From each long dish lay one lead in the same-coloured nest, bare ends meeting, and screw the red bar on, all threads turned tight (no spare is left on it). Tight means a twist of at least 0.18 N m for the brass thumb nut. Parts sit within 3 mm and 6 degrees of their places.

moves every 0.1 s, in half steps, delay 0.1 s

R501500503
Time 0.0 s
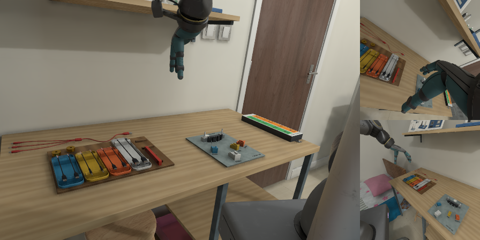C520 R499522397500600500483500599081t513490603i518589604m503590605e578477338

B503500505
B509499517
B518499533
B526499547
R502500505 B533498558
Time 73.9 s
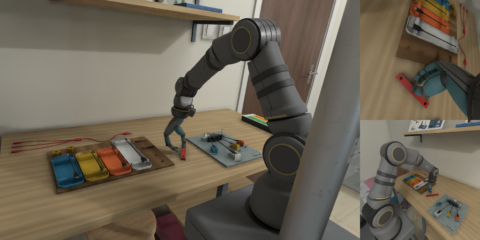C520 R507596448545589500411545501014t513527604i520553605m505554605e541500394

R517484501499504545500
R523486502501504544500
R525488502501504544500
R528490502500506543500
R527492504500506540500
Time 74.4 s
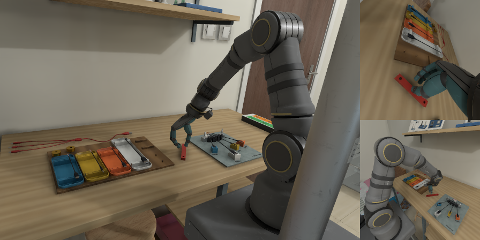C520 R510593447515599499401515504013t513527604i520552605m505553605e552496392

R518494503501504528500
hold
hold
hold
hold
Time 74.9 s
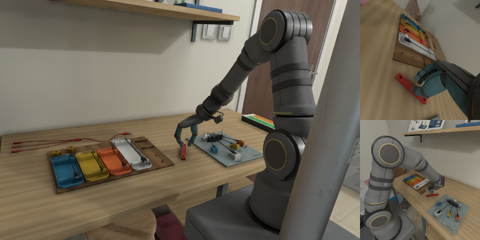C520 R512592448500600500400500506013t513527604i520552605m505553605e556495392

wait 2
R497516503t500494500i500505500m500505500
R494534502501498502500
R494546502
R497544503
R501530502
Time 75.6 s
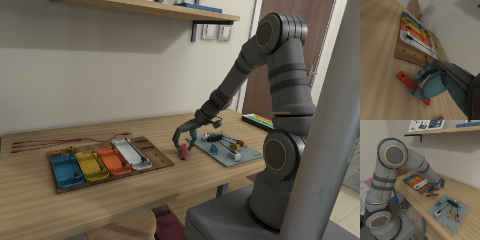C520 R511597448500600500400500505024t512521604i520557605m505557605e555496395

R500516500
hold
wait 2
Rt500501500i500498500m500498500
Rt500504500i500496500m500496500
Rm500496500
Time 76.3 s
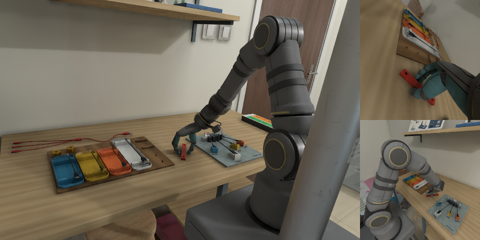C520 R511600448499600500400499505024t512521604i520557605m505557605e555498398

Ri500496500m500496500
Rt500503500i500496500m500496500
Ri500496500m500496500
Rt500503500i500496500m500495500
R501500502t501500500i500499500m500500499
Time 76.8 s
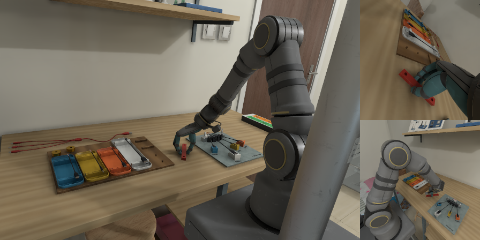C520 R511600448499600500400499505014t513525604i520551605m505551605e555498398

Rt501505499i500499499m500499499
Rt501509497i499497498m500498498
hold
Rt500508498i499496499m500496499
R500498500
R500494500
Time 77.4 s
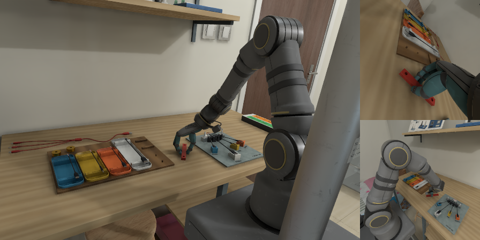C520 R512600448499600500400499505012t513526604i520551605m506551605e555498398

R500488500
R500476500
R500466500
R501458502
R500458503
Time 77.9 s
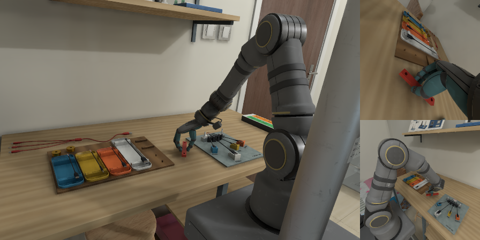C520 R511596448499600500400499505012t513526604i520551605m506551605e555496396

R501470502
hold
R500494500
hold
hold
hold
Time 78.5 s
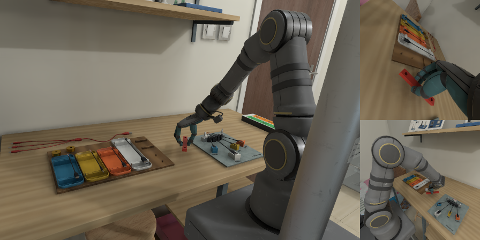C520 R511592448499600500400499505012t513526604i520551605m506551605e556495392

R501476502500512500500
R505454506502524499500
R516444518502538499500
R529452533503544500500
R543470553501548502500
R553484565501548502500
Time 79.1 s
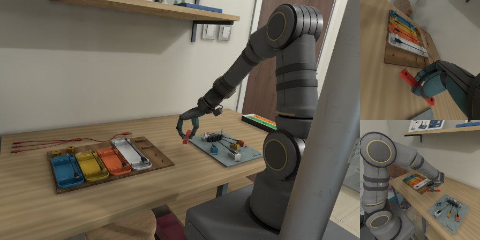C520 R513585450500600501402500522012t513526604i520551605m506551605e558492386

R560492573501548502500
R564498574502548499500
R566498578502548499500
R566500578502548499500
R566500578503550500500
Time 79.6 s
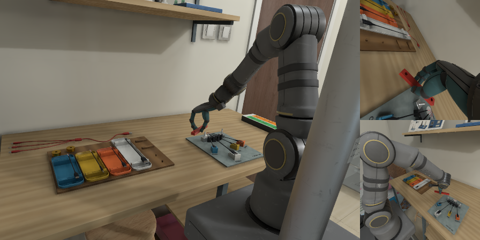C520 R525583464500600502415499553012t513526604i520551605m506551605e560493388

R564500574503548500500
R557502570503546500500
R549506561502542499500
R534514542502534499500
R521518524502526499500
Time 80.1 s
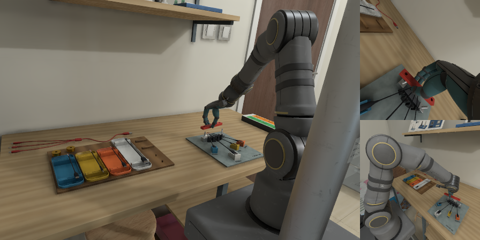C520 R538583478501600503437499578012t513526604i520551605m506551605e559495393

R509516511
R504510505502508499500
R501504502
hold
hold
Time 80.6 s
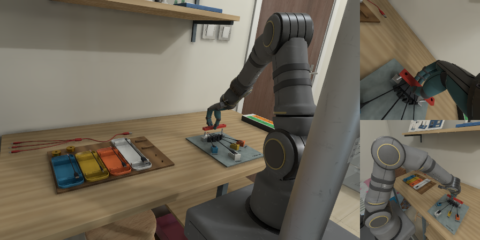C520 R540586481502600503446498584012t513526604i520551605m506551605e559495394

hold
hold
Rm499495498
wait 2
R500500500
R500502500500500503500
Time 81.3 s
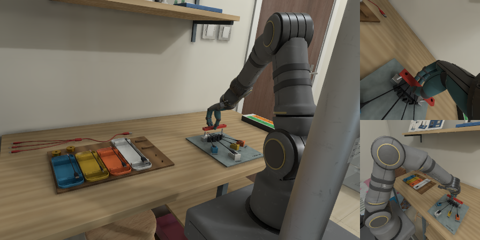C520 R540586481502600503446498584012t513526604i520551605m505550605e559495394

R498504501501500504500
R498508501
R500512500
R500514500
R500516500
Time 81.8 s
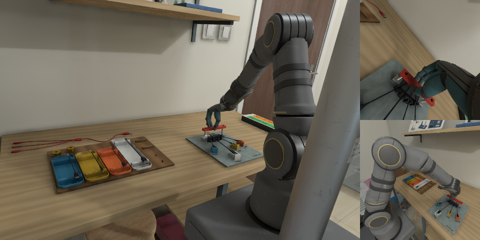C520 R540587481500600504446497584012t513526604i520551605m505550605e559496395

R500516500
R500516500e494504508
R500516500
R500514500
R500514500
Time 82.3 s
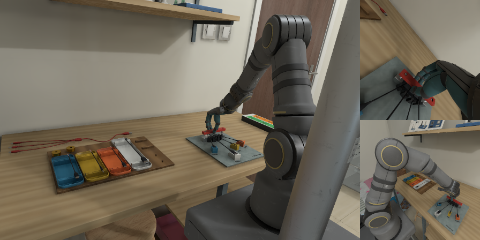C520 R540590481500600504446497584012t513526604i520550605m505550605e559496397

R500514500
R500514500
R500510500
hold
hold
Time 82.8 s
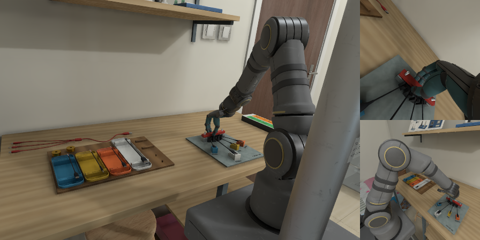C520 R540593481500600504446497584012t513526604i520550605m505550605e559497398

hold
Rt500506499i500498500m500497499
Rt500502500i500499500m500499500
Rt500499500i500501500m500501500
Rt500499500i500501500m500501500
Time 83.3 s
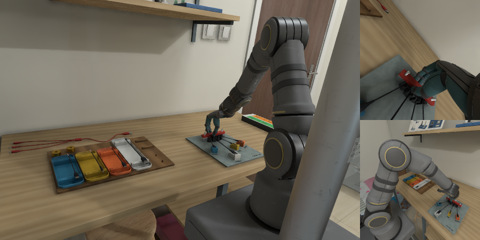C520 R540593481500600504446497584014t512525604i520551605m505551605e559497398

Rt500498500i500502500m500502500
Rt500497500i500503500m500503500
Rt500493500i500507500m500508500
Rt501489500i500509500m500509500
hold
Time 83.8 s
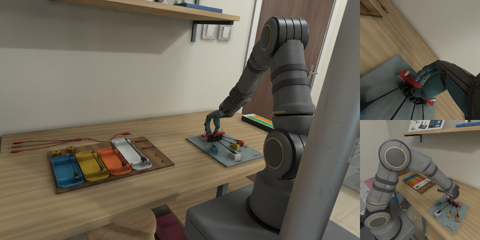C520 R540593481500600504446497584022t512522604i520556605m505557605e559497398

Rt501491500
Rt500494500
Rt500499500
R501494502t500503501
R501470502
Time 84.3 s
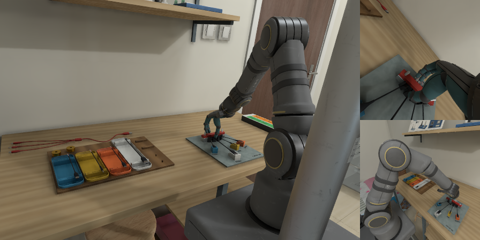C520 R540593481500600504446497584037t513513604i520562605m505562606e559497398

R493450498
R464444486498498501500t499502500
R433454471
R401472458
R381486450499498498500
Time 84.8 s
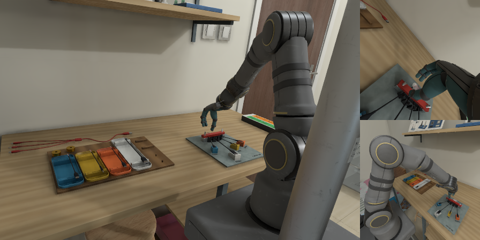C520 R532584478500600503446497584033t512516605i520562605m505562606e557494391

R368494444499496498500
R363498441
R360498441498496501500
R360498441
R361498440
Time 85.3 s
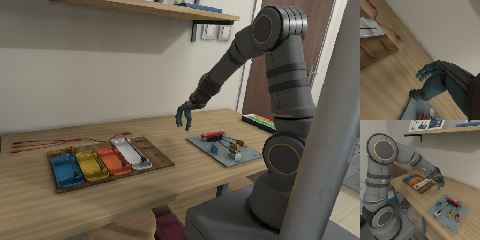C520 R507584468501600503444498583033t512517605i520562605m505562606e550494387

R361500440498498501500
R361498440
R361498440498496501500
R361498440e420534455
R361498440
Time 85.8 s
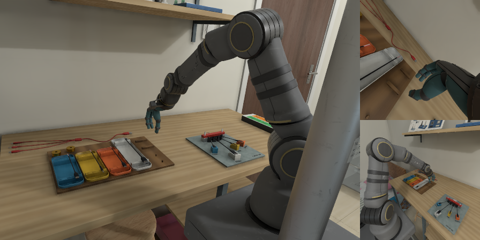C520 R479584456500600502443499582033t512517605i520562605m505562606e537497381

R361498440500498500500
R361498440500496500500
R361500440
R361500440498496501500
R363500441
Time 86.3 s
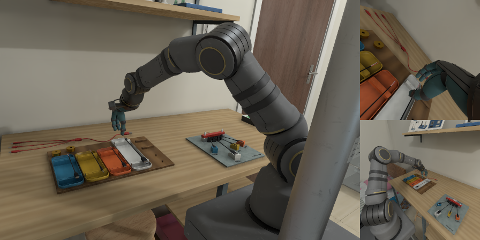C520 R451583444501600501441499581033t512517605i520562605m505562606e521507373

R366500441
R375500446498498501500
R386504450
R408514460500496503500
R433526471
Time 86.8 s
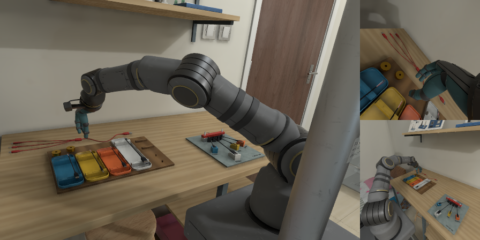C520 R425584434501600500440500580033t512517605i520562605m505562606e508522372

R460532481
R482530492
R495520497
R500510500
hold
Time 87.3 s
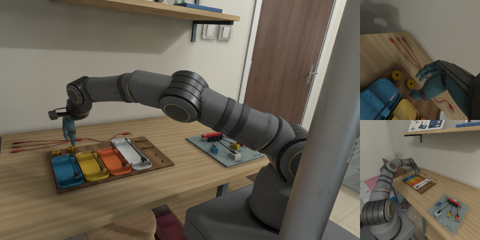C520 R418589431500600500439499579033t512517605i520562605m505562606e504531374

hold
hold
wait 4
R495512510499490498500
R489526515499482498500
R490542516499482498500
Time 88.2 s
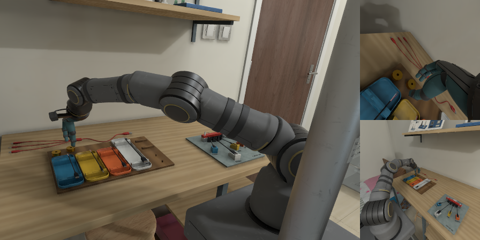C520 R417591431500600500437500578033t512517605i520562605m505562606e504531374

R493546511
R498534504
hold
R501506502
hold
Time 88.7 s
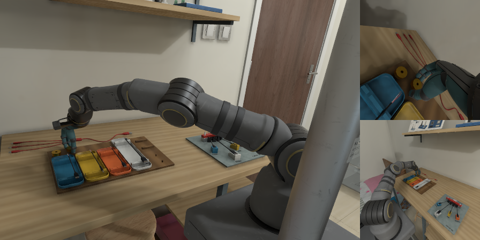C520 R416597432500600500432500573033t512517605i520562605m505562606e503536378

hold
hold
Rt500506500i500495500m500494500
hold
Rt500506500i500494500
Rt500506500i500494500m500494500
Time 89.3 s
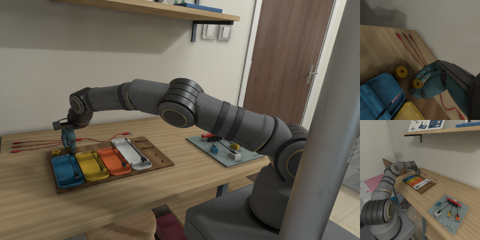C520 R416598433500600500432500573024t512521605i520558605m505557606e503536378

Rt500501500i500494500m500499500
Rt500503499i500499499m500498499
Rt501508498i499498499m500497498
Rt501513497i499497499m500496498
Rt501513496i499495498m500495498
